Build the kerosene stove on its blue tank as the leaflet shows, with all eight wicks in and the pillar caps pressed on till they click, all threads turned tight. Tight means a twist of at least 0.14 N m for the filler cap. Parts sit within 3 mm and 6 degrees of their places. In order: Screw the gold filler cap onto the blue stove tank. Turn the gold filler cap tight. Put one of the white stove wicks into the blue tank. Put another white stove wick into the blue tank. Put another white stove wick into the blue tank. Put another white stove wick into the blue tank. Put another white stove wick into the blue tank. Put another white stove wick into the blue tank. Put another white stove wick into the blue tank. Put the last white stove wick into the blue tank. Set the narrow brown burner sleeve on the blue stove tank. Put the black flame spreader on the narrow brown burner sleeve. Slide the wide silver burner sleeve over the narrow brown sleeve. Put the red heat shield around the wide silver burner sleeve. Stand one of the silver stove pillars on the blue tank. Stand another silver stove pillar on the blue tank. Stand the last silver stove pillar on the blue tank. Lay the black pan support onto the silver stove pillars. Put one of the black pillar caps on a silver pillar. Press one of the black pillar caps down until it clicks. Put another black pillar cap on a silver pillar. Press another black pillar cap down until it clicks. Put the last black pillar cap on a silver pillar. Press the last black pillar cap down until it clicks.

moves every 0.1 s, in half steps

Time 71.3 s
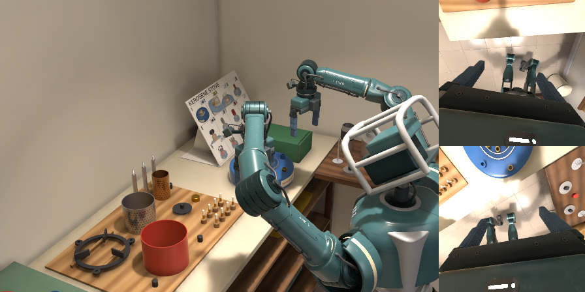C527 R565709679500600500571500570110e633671651 L517700579500600500572500570110e515661505

hold
R500498500 L500498500
R500490500e500490500 L500490500e500490500
R500480500e500478500 L500480500e500478500
R500470500e500468500 L500470500e500468500
R500462500e500462500 L500462500e500462500
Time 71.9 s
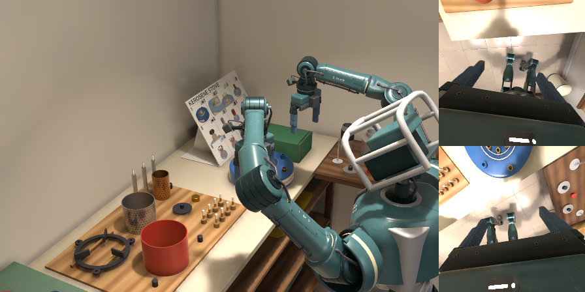C527 R565704679500600500571500570110e633667651 L517696579500600500572500570110e515657505

R500452500e498458500 L500454500e500458500
R500444500e496454497 L502444500e502454502
R500448500e496454497 L500448500e502456502
R500456500e500458500 L500456500e500458500
R500460500e500458500 L500460500e500458500
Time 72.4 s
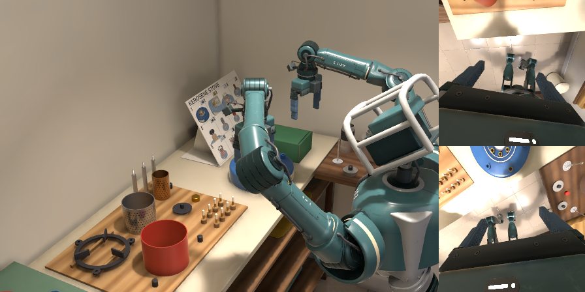C527 R565691679500600500571500570110e632655650 L517683579500600500572500570110e515645506

R500462500e502458500 L500462500e500458500
R500460500e500460500 L500460500e500460500
R500460500e500460500 L500460500e500460500
R500462500e500460500 L500462500e500460500
R500460500e500460500 L500460500e500460500
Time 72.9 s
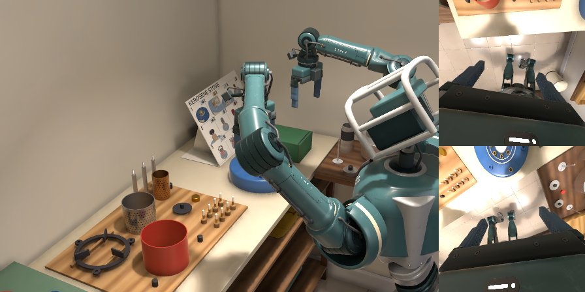C527 R565681679500600500571500570110e632644650 L517672579500600500571500570110e515634506

R500458500e500460500 L500458500e500460500
R500462500e500460502 L500462500e498460500
R500460500e502458502 L500462500e498458500
R500454500e500456500 L500454500e500456500
R500458500e500458500 L500458500e500458500
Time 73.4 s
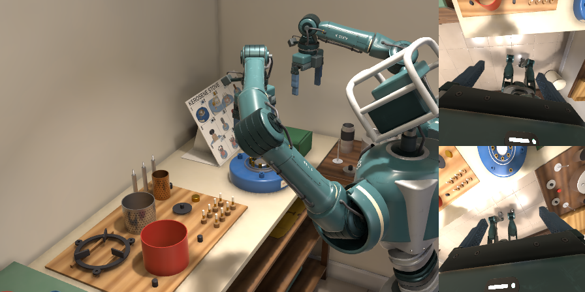C527 R565670679500600500571500570110e632633650 L517662579500600500571500570110e515623506

R500462500e500460500 L500460500e500458500
R500460500e500458500 L498460500e500458500
R500456500e500456500 L500456500e500458500
R500456500e500458500 L500456500e500458500
R500458500e500458500 L500458500e500458500
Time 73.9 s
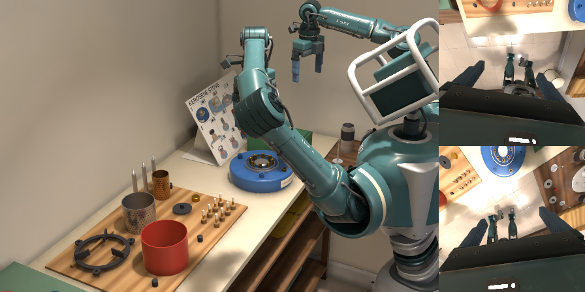C527 R565658679500600500571500570110e632622650 L517649579500600500572500570110e515612506

R500462500e500460500 L500462500e500458498
R500464500e502460500 L500466500e500460498
R500472500e504462503 L500472500e496462497
R500482500e504474503 L500482500e496474497
L500492500
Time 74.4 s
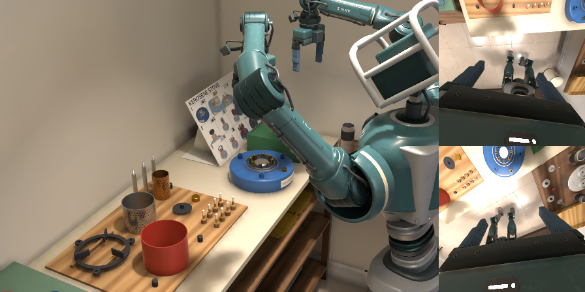C527 R565650679500600500571500570110e633612651 L517641579500600500571500570110e515602505

hold
hold
hold
hold
hold
R500498500 B503499494
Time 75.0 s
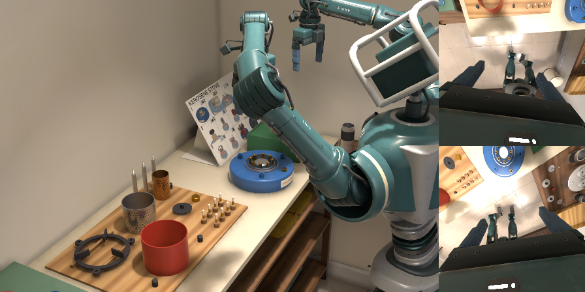C527 R565649679500600500571500570110e633612651 L517641579500600500572500570110e515602505

B508498483
B515497470
B521496458
B526495447
B530493438
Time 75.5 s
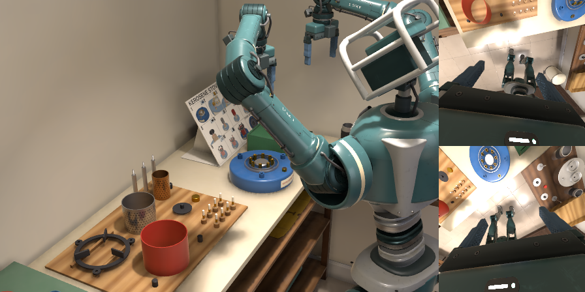C527 R580649693500600500581500559110e641612655 L518641601500600500581500559110e507602525

B534492431
B536491426
B538491423
B537491424
B536491425
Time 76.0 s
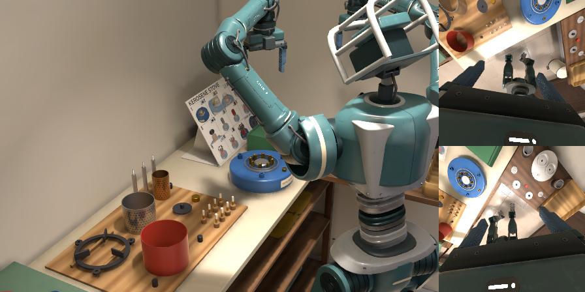C527 R614649715500600500594500534110e662612661 L529641644500600499594500534110e497602573

B534491430
B531493438
B526494446
B521495456
B515497467
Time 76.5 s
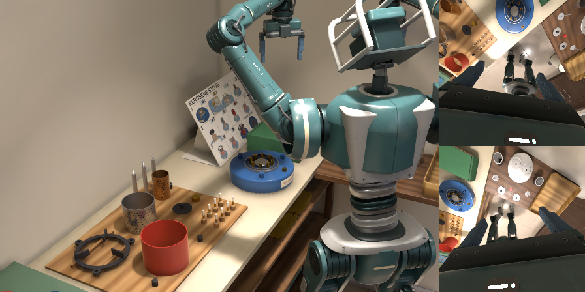C527 R642649725500600500599500514110e679612662 L545641672500600499599500514110e499602612

B509498481
hold
hold
hold
hold
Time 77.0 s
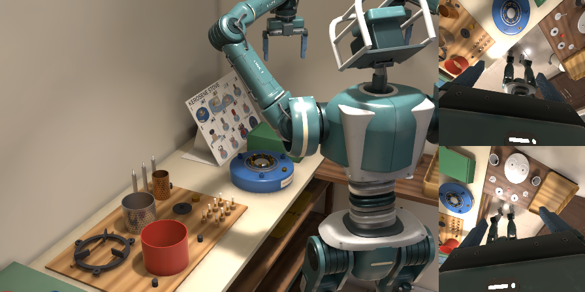C527 R645649725500600500599500512110e682612662 L546641674500600500599500512110e500602618

hold
hold
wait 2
L502500500
L506502501501498496500
L512504502500494492500
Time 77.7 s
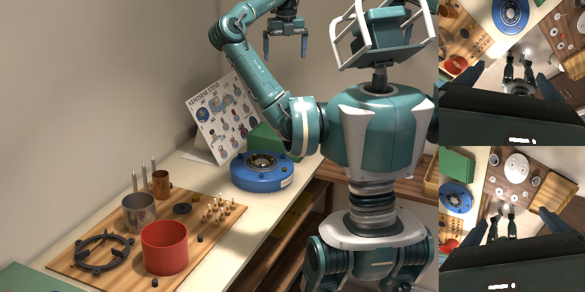C527 R645649725500600500599500512110e682612662 L547641675501600500599499513110e500602618

L520504504500492488500
L529504506501488484500
L538506505498484477500
L544504505498480471500
L552502506496476467500
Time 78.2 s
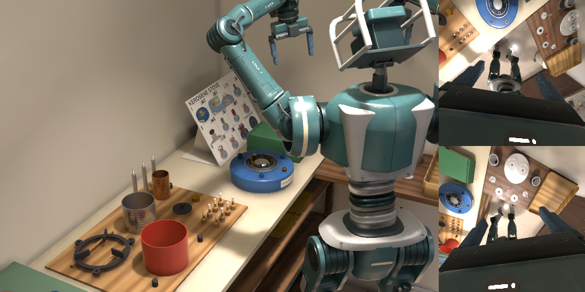C527 R645649725500600500599500512110e682612662 L555642676519598500595482525110e498604619

L558496505493472462500
L564490507488468457500e481524513
L566482507485464454500e479526514
L568474507480460449500e477526512
L568462507472458445500e478528510
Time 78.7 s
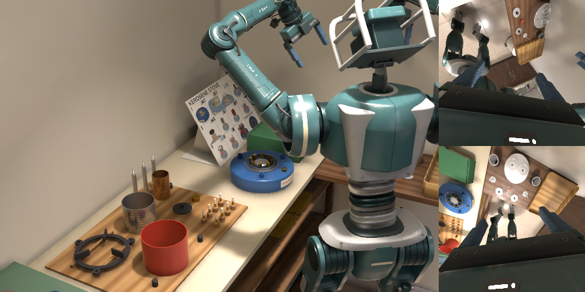C527 R645649725500600500599500512110e682612662 L571639677551586500573456552110e494609622

L563452511465456442500e478530510
L558440516457452438500e476534509
L547432520448450434500e474536509
L536424525440452431500e474538507
L520416535433454429500e475538505
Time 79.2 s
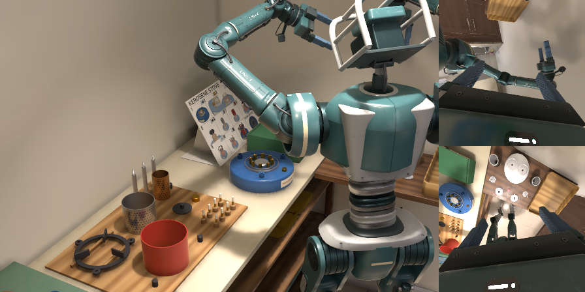C527 R645649725500600500599500512110e682612662 L587622682591541506509466594110e487618625

L502414541423454427500e475540503
L484416550417458424500e473540501
L464420560410460419500e473544501
L445432569406466418500e476544499
L428446575403470413500e476544495
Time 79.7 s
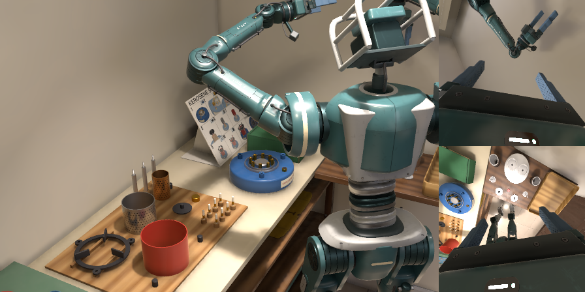C527 R645649725500600500599500512110e682612662 L581601696594488533478552583110e481629625

L411464580400472411500e477544493
L398488580398476406500
L389510578401478403500
L383536575402478401500
L383560564405476402500e481536482
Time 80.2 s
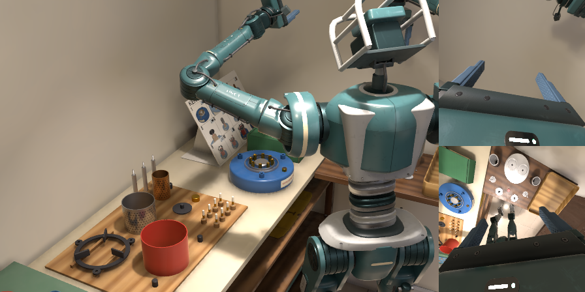C527 R645649725500600500599500512110e682612662 L554599717560471574539592504110e475640623

L384582550408476400500e482534478
L384600538410472398500
L393620524416470402500
L400632511419464404500
L405642495422458409500
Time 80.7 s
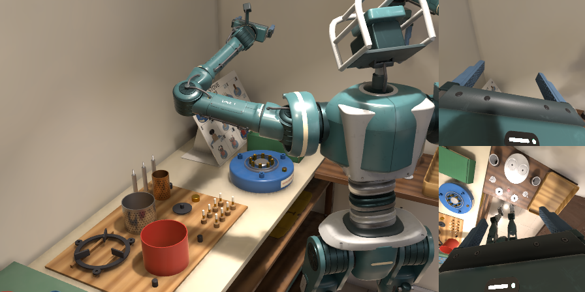C527 R645649725500600500599500512110e682612662 L524628727524507597596510476110e470650616

L410646482425454414500
L412648470431448417500
L414646460434442424500
L418642451438440431500
L422638442441436437500
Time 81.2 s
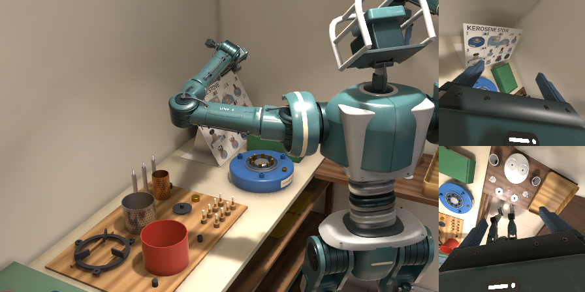C527 R645649725500600500599500512110e682612662 L501666718503558581574444537110e468656609

L424632434446434444500
L431622429451434451500
L435610426453434458500
L442600425456436465500
L448590424461438472500
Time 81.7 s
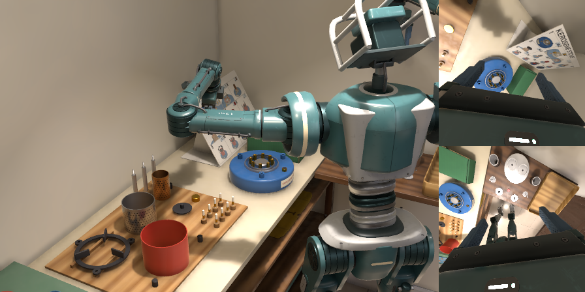C527 R645649725500600500599500512110e682612662 L483698700497589545509455589110e467660603

L452580425464440476500
L458570426465444481500
L464558434470452486500
L470552437474456489500
L475542444477462491500
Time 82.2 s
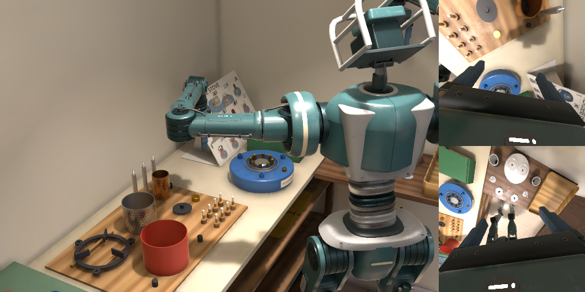C527 R645649725500600500599500512110e682612662 L472716681498599515458485590110e466662598

L479532453479468494500
L483524462483474495500
L487518471488480498500
L492512480492486498500
L496506487
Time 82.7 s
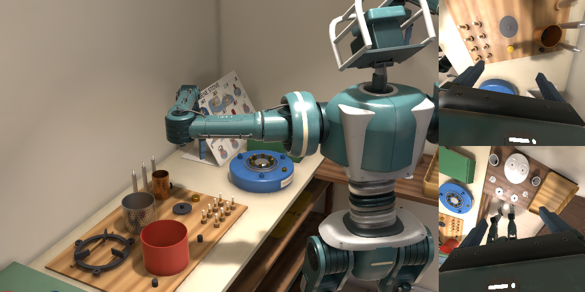C527 R645649725500600500599500512110e682612662 L467723672500600501438499579110e466662596

L499502496498498500500
hold
hold
L500500500
L500504500500500500460
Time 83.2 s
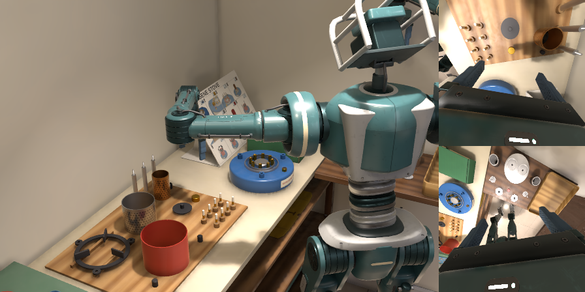C527 R645649725500600500599500512110e682612662 L467723671500600500437500578110e466662596

L500522500500502500460
L502544500500504500460
L502570500500506500460
L502588500500508500460
L502598500500510500463
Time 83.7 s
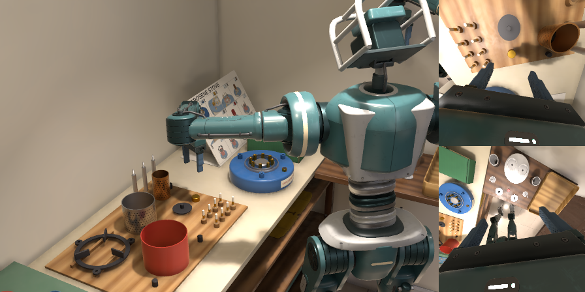C527 R645649725500600500599500512110e682612662 L468737671500600500441500581074e466664598

L502602498502510500500
L502600500502510500500
L500590500500508500500
L500566500500506500500
L500540500
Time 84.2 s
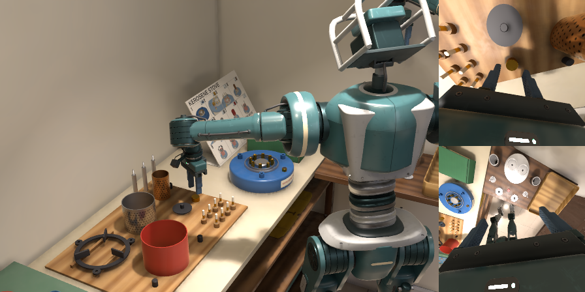C527 R645649725500600500599500512110e682612662 L468761671500600500447501585046e467671605

L500520500502502502500
L502512500
hold
L500500500
hold
hold
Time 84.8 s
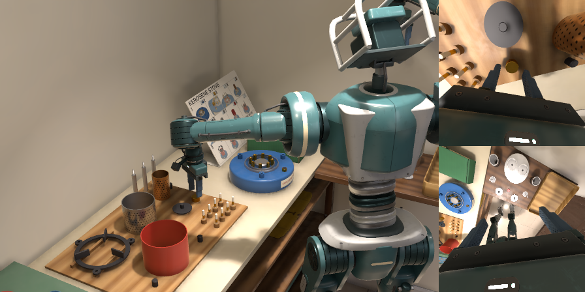C527 R645649725500600500599500512110e682612662 L468764671499600500448499585046e468672606

hold
L498514500500500498500
L498528500498502498500
L500530500
L500524500500500500500
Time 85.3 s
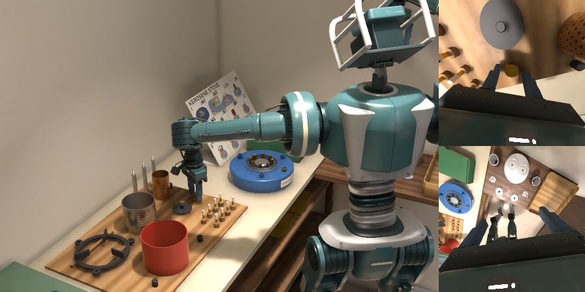C527 R645649725500600500599500512110e682612662 L468769671501600500449501586046e468674608

L498516498
L500508500
hold
hold
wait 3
L500500500500500500460
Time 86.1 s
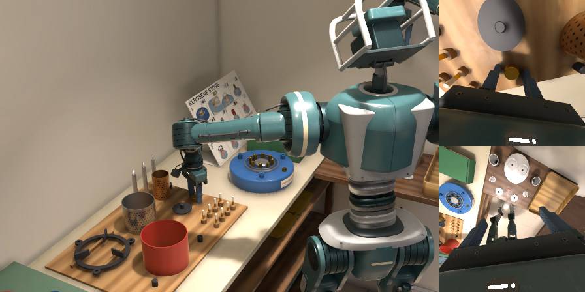C527 R645649725500600500599500512110e682612662 L468771671500600500448500586046e469675608

L500500500500500500460
L500500500500500500460
L500500500500500500464
hold
hold
L502492500
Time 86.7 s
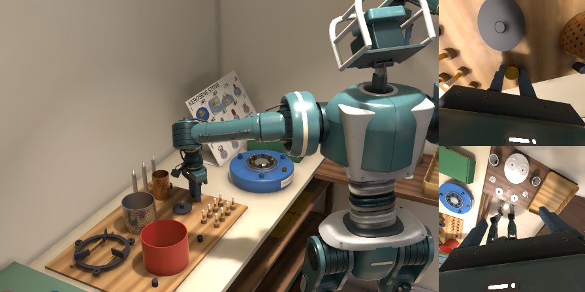C527 R645649725500600500599500512110e682612662 L468771671500600500448500586029e469675608

L506476501
L523460509
L549454518500502500500
L574456527500506500500
L587460532500506500500
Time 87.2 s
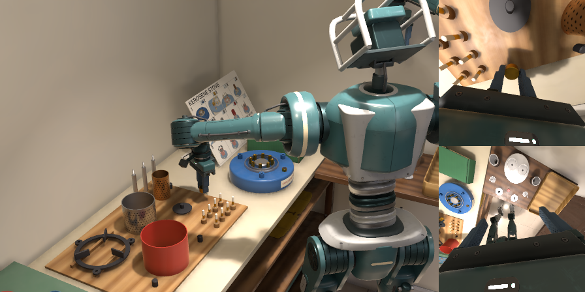C527 R645649725500600500599500512110e682612662 L475762673500600500449500586029e468672608

L593464533500506500500
L593470533500506500500e510500541
L595474533500506500500e515502550
L595474533500506500500e518506553
L595476533500506500500e523508558
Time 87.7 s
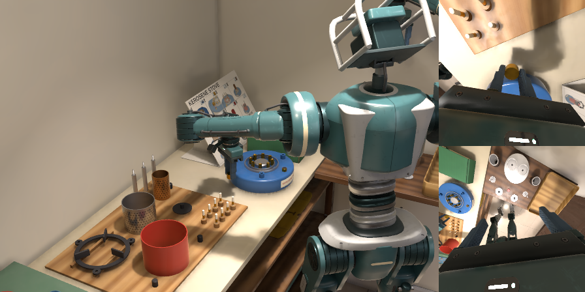C527 R645649725500600500599500512110e682612662 L503753683500600500455500589029e472673619

L595478533500508500500e527508560
L597478534500508500500e532508564
L599480534500506500500e538506567
L597482534500506498500
L597484534500506500500
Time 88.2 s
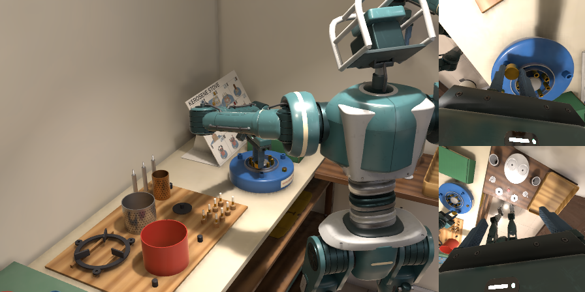C527 R645649725500600500599500512110e682612662 L529747691500600500461500592029e481675636

L595488533500506500500
L593494533500506500500
L572504527
L547512518502502498500
L525514509
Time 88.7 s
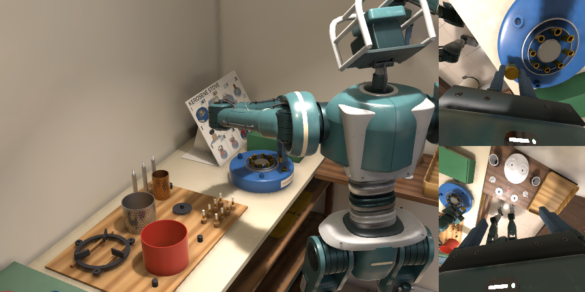C527 R645649725500600500599500512110e682612662 L550747699500600500464500593029e495679650

L512510502
L506506501
hold
hold
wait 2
L500498500500500502500
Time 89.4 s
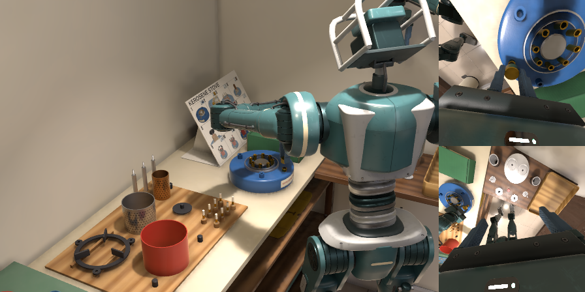C527 R645649725500600500599500512110e682612662 L552749699501600500465500594029e496680651

hold
L500500500
hold
L500508500498500500500e502496502
L498520500
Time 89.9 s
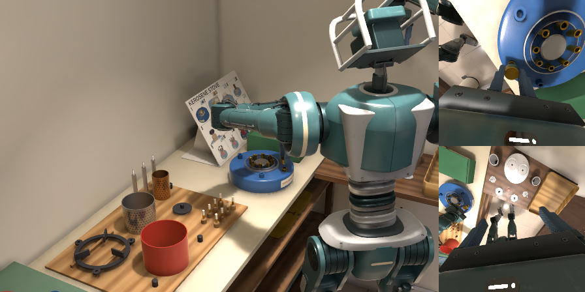C527 R645649725500600500599500512110e682612662 L552750699500600500465500593029e496679651

L498528500498500500500
L500530498
L500528500
L500524500
L500516500
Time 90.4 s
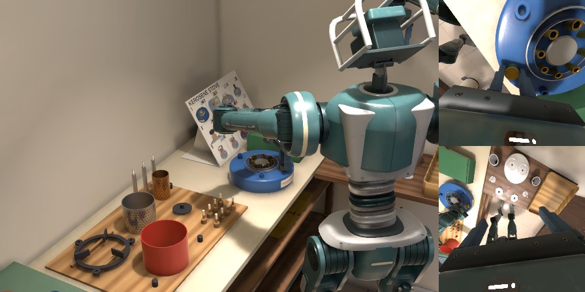C527 R645649725500600500599500512110e682612662 L552757699500600499464501593029e498683651

L500508500
hold
hold
L500502500498548500500
L500502500498598500500e503488507
L500502500498618500500
